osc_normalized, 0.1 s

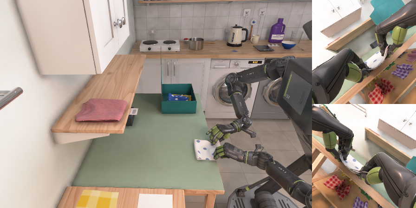R 408 -54 839, 65 29 -70, 64 29 71, 0, tips 15 35 125, 21 49 125, 3 50 127, -12 46 121, -28 88 110. L 412 37 839, 65 -30 -70, -63 29 -72, 0, tips 16 -32 125, 22 -46 124, 6 -47 125, -13 -47 122, -28 -51 110. Base. Camera 667 852 1625, 6 -86 -51, -100 -5 -3

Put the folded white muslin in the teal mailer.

[0.014, 0.000, 0.031, -0.010, 0.017, 0.007, 1.00, 0.000, 0.000, 0.000, 0.000, 0.000, 0.000, 0.000, 0.000, 0.000, 0.000, 0.000, 0.000, 0.000, 0.000, 0.000, 0.015, 0.002, 0.032, 0.010, 0.019, -0.007, 1.00, 0.002, -0.007, -0.005, 0.000, 0.000, 0.000, 0.000, 0.000, 0.000, 0.000, 0.000, 0.000, 0.000, 0.000, 0.000, 0.000, 0.000, 0.000]
